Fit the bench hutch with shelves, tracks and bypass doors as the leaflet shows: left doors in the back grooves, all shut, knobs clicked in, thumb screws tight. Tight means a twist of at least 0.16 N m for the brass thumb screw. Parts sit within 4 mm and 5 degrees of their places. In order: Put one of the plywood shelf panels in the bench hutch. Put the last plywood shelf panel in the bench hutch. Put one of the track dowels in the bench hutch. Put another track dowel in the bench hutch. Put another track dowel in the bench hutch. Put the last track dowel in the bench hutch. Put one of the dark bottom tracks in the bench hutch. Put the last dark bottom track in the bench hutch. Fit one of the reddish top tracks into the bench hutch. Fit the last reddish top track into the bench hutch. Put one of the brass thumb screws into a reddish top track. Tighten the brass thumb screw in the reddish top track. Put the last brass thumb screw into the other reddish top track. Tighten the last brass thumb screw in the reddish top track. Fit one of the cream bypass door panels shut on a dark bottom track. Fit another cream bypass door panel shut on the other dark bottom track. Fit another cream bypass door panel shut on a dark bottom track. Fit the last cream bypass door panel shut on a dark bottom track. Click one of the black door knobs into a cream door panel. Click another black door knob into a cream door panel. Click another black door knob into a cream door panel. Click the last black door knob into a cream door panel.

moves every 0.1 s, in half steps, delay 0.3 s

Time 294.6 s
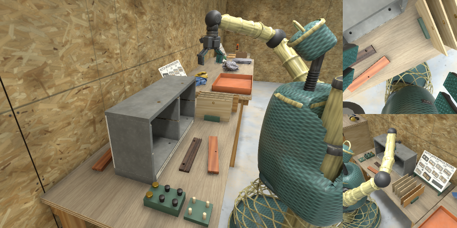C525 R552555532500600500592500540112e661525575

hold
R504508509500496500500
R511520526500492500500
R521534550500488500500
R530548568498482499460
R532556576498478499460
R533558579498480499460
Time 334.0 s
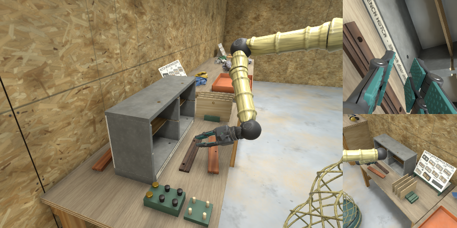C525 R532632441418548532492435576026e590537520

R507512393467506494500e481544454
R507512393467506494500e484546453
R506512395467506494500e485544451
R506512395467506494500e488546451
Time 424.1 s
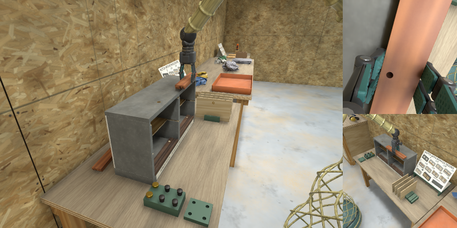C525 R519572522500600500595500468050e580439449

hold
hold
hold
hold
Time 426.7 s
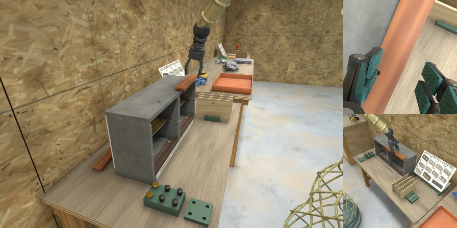C525 R529563527481595524596523485046e594421449

R527500512500488518500e600470645
R523506499500492521500
R519508490500494521500
R514510482501498523500
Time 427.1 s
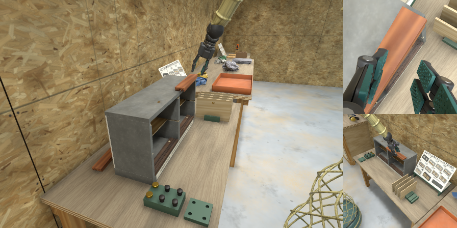C525 R537561534465591523593536498046e613411478

R506514476502500526500
R503516472502502526500e581554638
R502518471502504530500e568570629
R496520469504504536500e557586623
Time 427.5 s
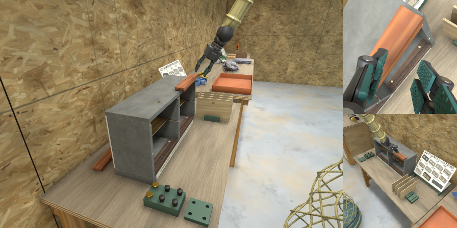C525 R541564532450584523586551501046e634415508

R493520467503504538500e549602617
R491520470503504538500
R492520477503504538500
R490518481502504539500
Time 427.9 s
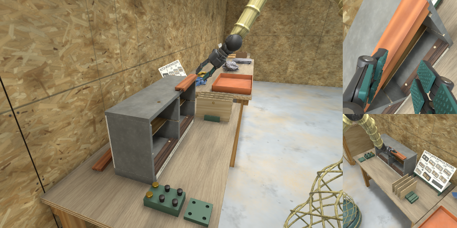C525 R540568526433570526572569500046e645432533

R489518483502504539500
R491518484502502539500
R490518485502502539500
R489518487500502538500
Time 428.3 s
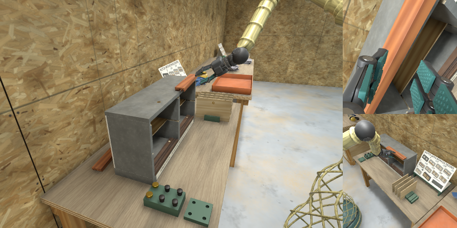C525 R538572521418548530551586500046e650457551

R488518489501500537500
R489518490503500538500
R491516491502500535500
R491514491502498530500
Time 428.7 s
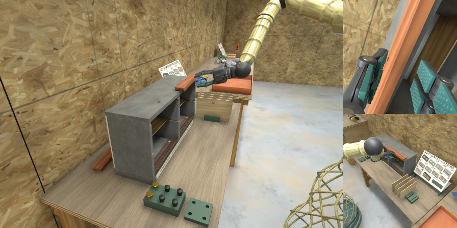C525 R536575518408524532525597499046e648477558

R495510493501498519500
hold
hold
hold
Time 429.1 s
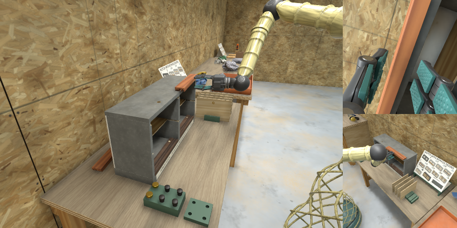C525 R534578517406501533502600501046e641488558

hold
hold
hold
hold
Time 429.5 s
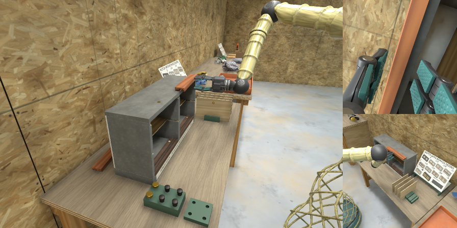C525 R534578516405500532500600501046e640488558

R500498496
hold
hold
hold
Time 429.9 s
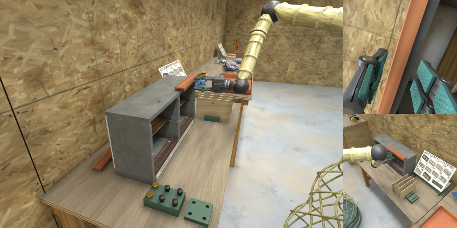C525 R534579516405500532501600501046e640488558

R486498506502500501500
R469496511
R461498513
R465500511
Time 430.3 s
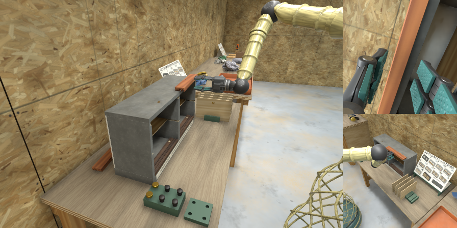C525 R533578517405500532500600501046e640488558

R478498507
hold
R500498500500502500460
R498498499500502500460
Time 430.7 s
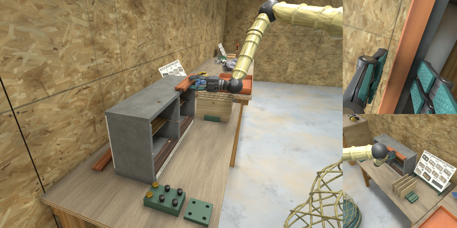C525 R526578519405500532500600501046e636487556

R498500499500500500460
R498496499501498503465
hold
R498500499500500500500
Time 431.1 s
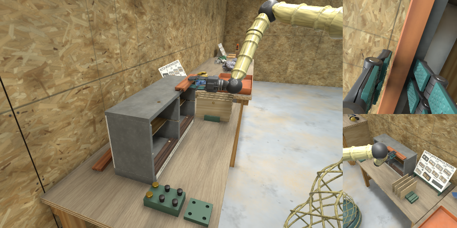C525 R526578519406500533500600501022e636487556

hold
hold
R510494494
R524490488500502500500
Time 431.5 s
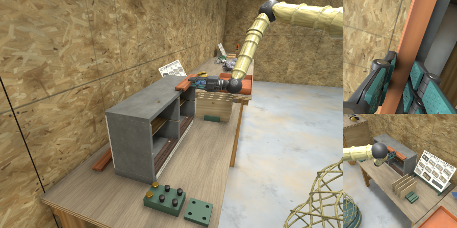C525 R526578519406500533500600501022e636487556

R542494481500506500500
R549504476500506500500
R533526481
R511548492502502501500
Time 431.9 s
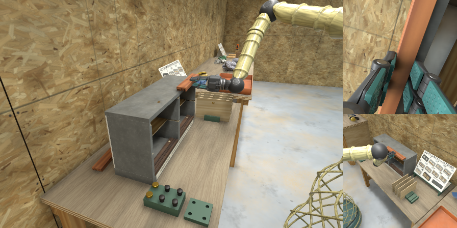C525 R531577517406500535501600501022e638487557

R496552498
R496544500
R500524500
hold
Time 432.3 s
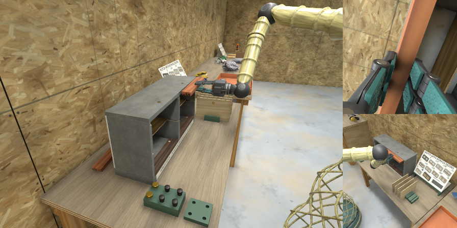C525 R534586515407500536500600501022e633493556

hold
hold
hold
R500496500499496502500
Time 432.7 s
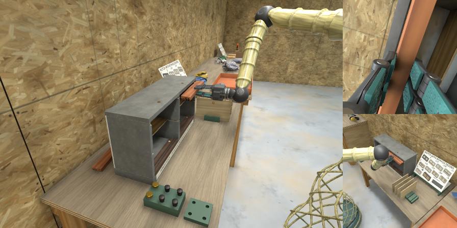C525 R535589515407500536500600501022e632494555

R500494500499492502500
R495496502500494500500
R488498505
R489498508
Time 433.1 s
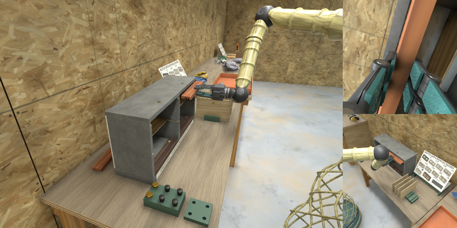C525 R534589515406500534500600501022e633494556

R496498507
R497498505500502500500
R493498501500504500500
R488500501500506500500
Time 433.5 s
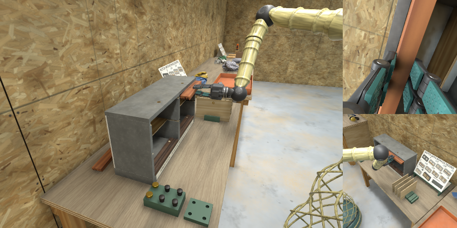C525 R532588517406500533500600501022e633493556

R487500502500506500500
R485498503
R481498506
R478500507
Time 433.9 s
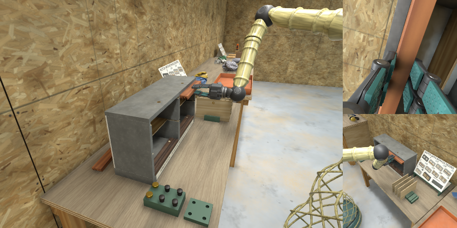C525 R530588517407500536500600501022e631494555

R480500503
R488500501
hold
hold
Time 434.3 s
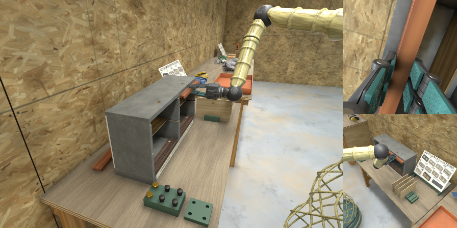C525 R526588519407500537500600501022e629493553

R500500500500500500512
hold
hold
hold
R504498497
